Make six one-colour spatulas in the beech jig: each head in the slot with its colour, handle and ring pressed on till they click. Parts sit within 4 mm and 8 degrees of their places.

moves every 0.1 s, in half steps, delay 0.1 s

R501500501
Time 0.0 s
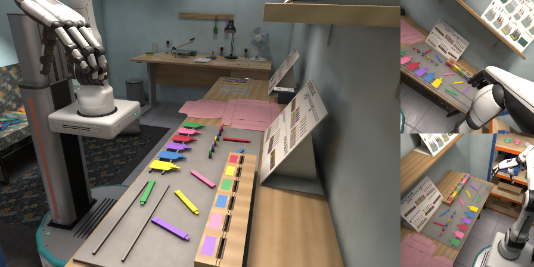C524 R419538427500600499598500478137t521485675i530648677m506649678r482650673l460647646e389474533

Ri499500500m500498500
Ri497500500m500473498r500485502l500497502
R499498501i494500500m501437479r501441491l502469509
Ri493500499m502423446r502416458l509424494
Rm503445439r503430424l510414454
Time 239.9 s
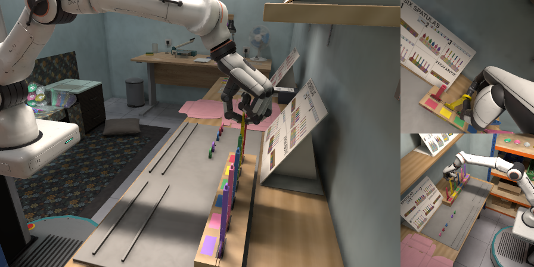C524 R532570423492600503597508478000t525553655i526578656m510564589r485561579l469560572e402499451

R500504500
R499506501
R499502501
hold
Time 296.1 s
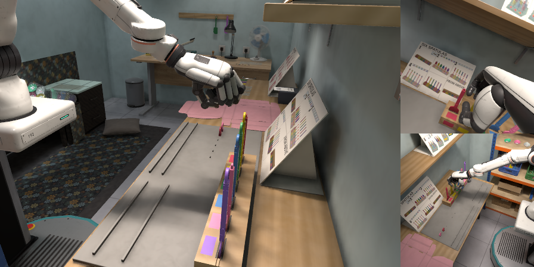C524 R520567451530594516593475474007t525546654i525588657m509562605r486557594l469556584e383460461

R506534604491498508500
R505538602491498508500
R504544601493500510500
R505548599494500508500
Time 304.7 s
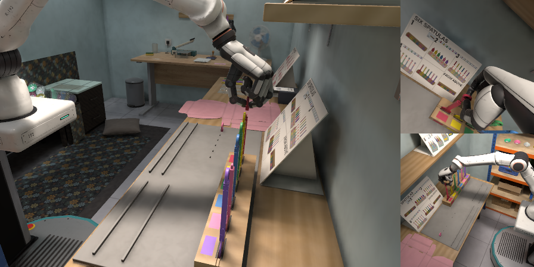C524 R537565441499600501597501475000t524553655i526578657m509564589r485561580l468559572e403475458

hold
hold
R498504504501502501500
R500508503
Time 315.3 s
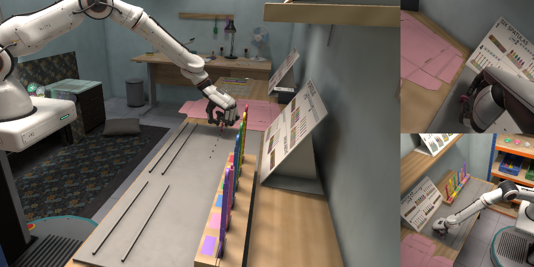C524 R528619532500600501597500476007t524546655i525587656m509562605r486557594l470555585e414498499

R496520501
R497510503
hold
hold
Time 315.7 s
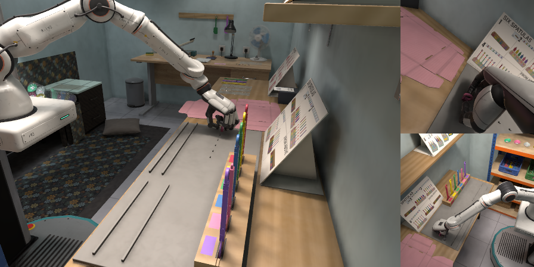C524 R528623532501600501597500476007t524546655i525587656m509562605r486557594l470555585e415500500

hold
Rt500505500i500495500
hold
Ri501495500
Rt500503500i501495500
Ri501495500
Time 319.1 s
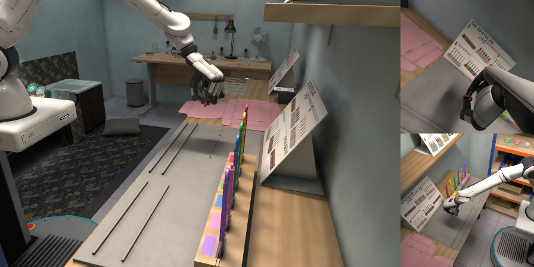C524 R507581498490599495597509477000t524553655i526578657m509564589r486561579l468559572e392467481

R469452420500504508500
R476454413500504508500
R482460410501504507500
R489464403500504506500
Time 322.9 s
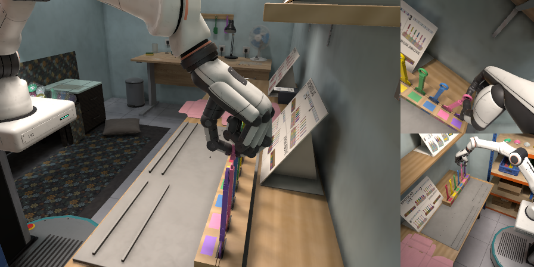C524 R518565369494600502597506477000t524553655i526578657m509564589r486561579l468559572e402485428

hold
R497502503501500499500
R497508503504502499500
R494510503504502499500
R496510504503502497500
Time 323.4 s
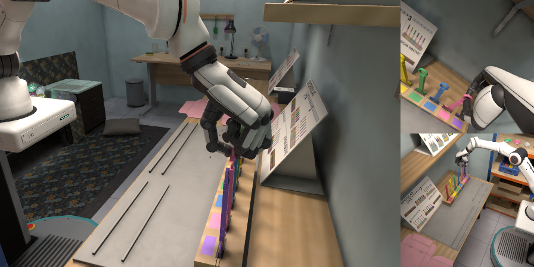C524 R518567369495600504597506477000t524553655i526578657m509564589r486561579l468559572e402486427

hold
R497500503
Rt501508497i502490494
hold
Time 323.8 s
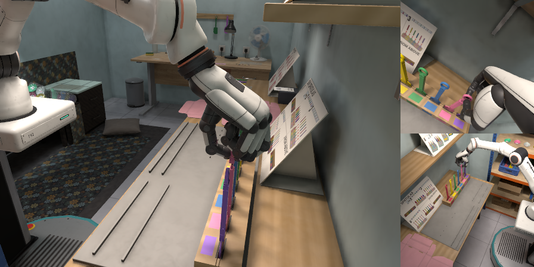C524 R518567369496600505597505476000t524553655i526578657m509564589r486561579l468559572e401485427

hold
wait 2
R499502501
R499506501501500501500
R500510503
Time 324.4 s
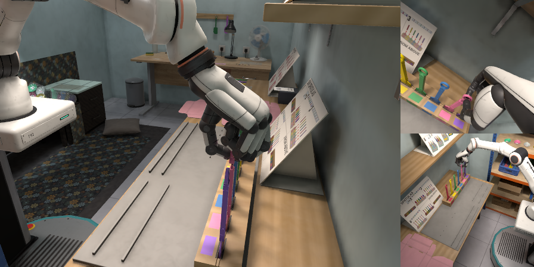C524 R518568369496600505597505476000t525553655i526578657m509564589r486561579l468559572e401486427

R500510503
hold
R496502504
hold
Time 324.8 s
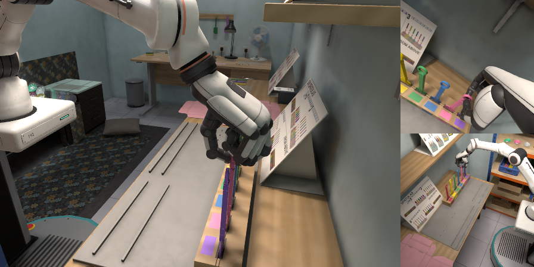C524 R519570369495600505597506476000t525553655i526578657m509564589r486561579l468559572e402487426

hold
R499502501
R499508501
R497510503
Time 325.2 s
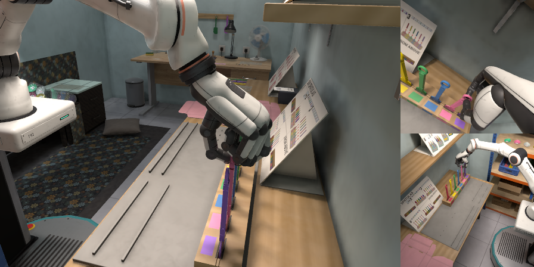C524 R518570369495600505597506476000t525553655i526578657m509564589r486561579l468559572e402487426

R496506504
R496506504
R498506504
hold
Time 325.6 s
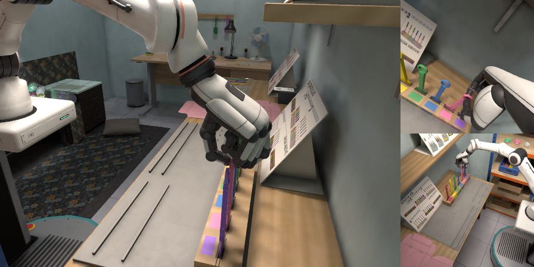C524 R518571369495600505597506476000t525553655i526578657m509564589r486561579l468559572e402487426

hold
R496498504
R496492504
R497492503
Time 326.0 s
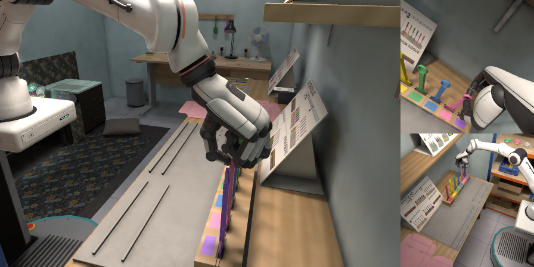C524 R518571369495600505597506476000t525553655i526578657m509564589r486561579l468559572e402487426

hold
R497496503
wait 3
R497500506
R497502506
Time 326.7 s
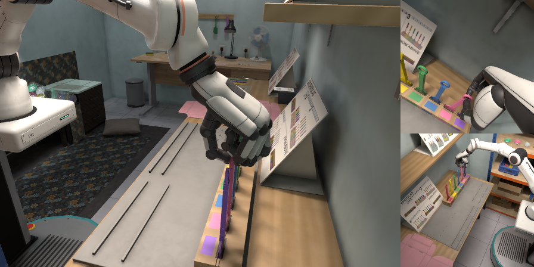C524 R518570369495600505597506476000t525553655i526578657m509564589r486561579l468559572e402487426

R497504506
R498504504
hold
hold
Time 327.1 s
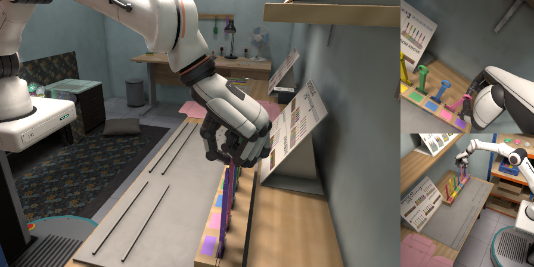C524 R518571369495600505597506476000t525553655i526578657m509564589r486561579l468559572e402487426

R496500504
hold
hold
Rt500506497i501492495
Rt500502499i500497498
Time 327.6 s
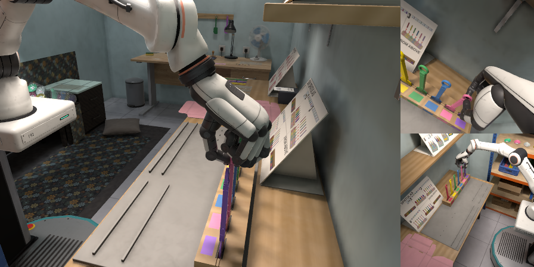C524 R518571369495600505597506476000t524553655i526578657m509564589r486561579l468559572e402487426

Rt500499500i500501500
Rt500499500i500502500
Rt500498500i500502500
Rt500497500i500503500
Rt500494500i499507500m500499503r500499502l500499502
Ri499507500m500499508r500496505
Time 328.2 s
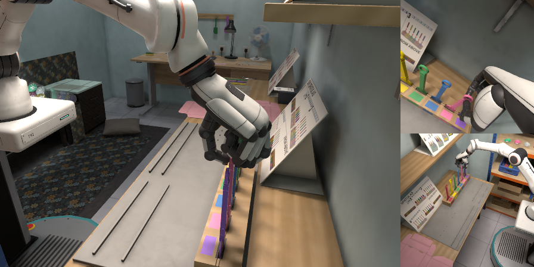C524 R518571369495600505597506476001t524550655i526581657m509563589r486561579l468559572e402487426

Rt500497500m500499508r500498509l501497507
Rm499500509r500499506l501499504
Rm499500508r500500504l502498508
Rm500500503r500500503
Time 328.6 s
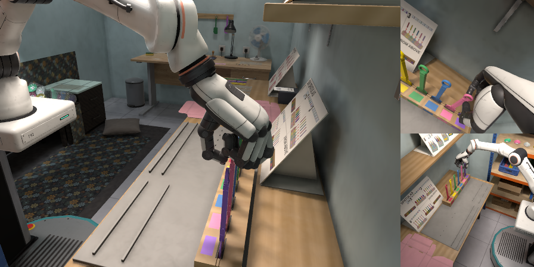C524 R518571369495600505597506476008t524546655i525588657m509562601r486558588l469556579e402487426

Ri500499499m500500503l501499505
Rm500500503r500500503
Rr500500503
Rr500500503l500500501
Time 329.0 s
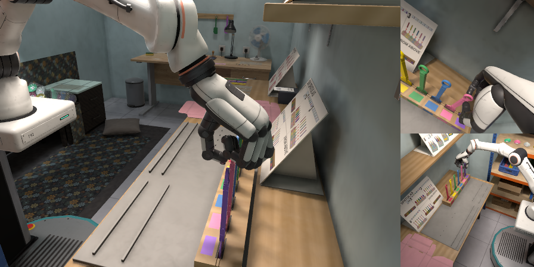C524 R518571369495600505597506476007t524546655i525587657m509562605r486557592l470555584e402487426

Rr500500502
hold
R497496503
R499490501
R499480501
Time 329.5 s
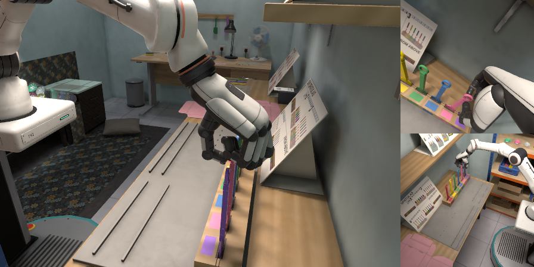C524 R518571369495600505597506476007t524546655i525587657m509562605r486557594l470555585e402487426

R499470501
R493460501
R483452502
R463452502
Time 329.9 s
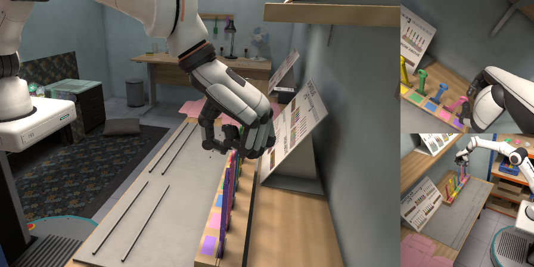C524 R517562369495600505597506476007t524546655i525587657m509562605r486557594l470555585e400484427

R446458504
R429468503
R416474504
R418480503500498500500
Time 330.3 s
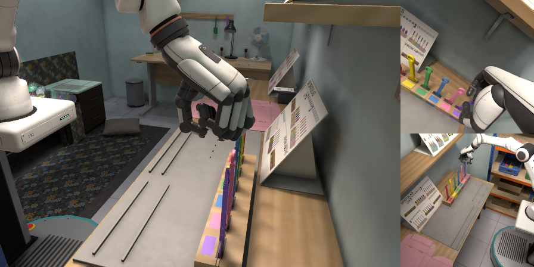C524 R505556369496600505597505476007t524546655i525587657m509562605r486557594l470555585e392475430

R431484505
R449490504501500501500
R469492505
R484496504
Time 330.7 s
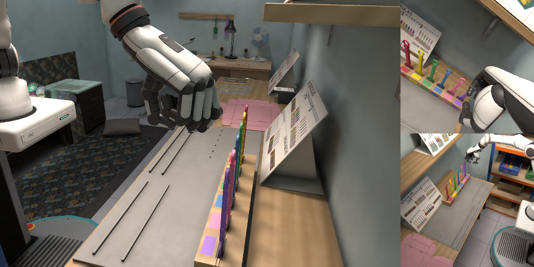C524 R492552369497600505597504476007t524546655i525587657m509562605r486557594l470555585e382466434

hold
hold
hold
hold
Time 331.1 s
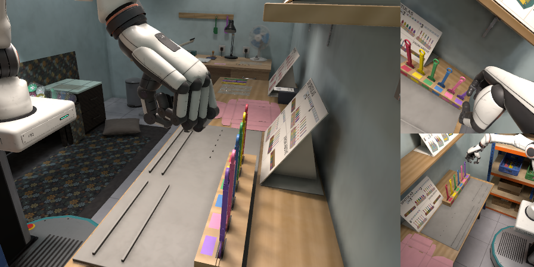C524 R491552369496600505597505476007t524546655i525587657m509562605r486557594l470555585e381465434

hold
hold
hold
hold
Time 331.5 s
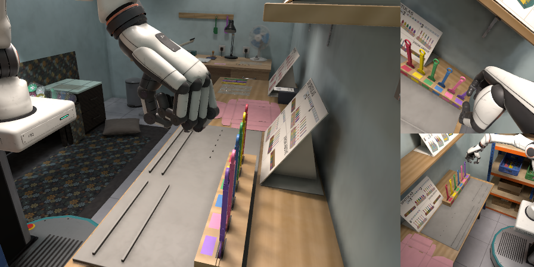C524 R491552369496600505597505476007t524546655i525587657m509562605r486557594l470555585e381465434

hold
hold
hold
hold
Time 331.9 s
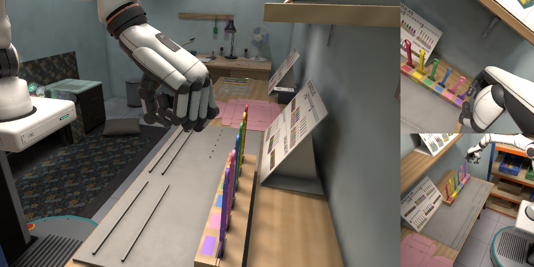C524 R491552369496600505597505476007t524546655i525587657m509562605r486557594l470555585e381465434

done
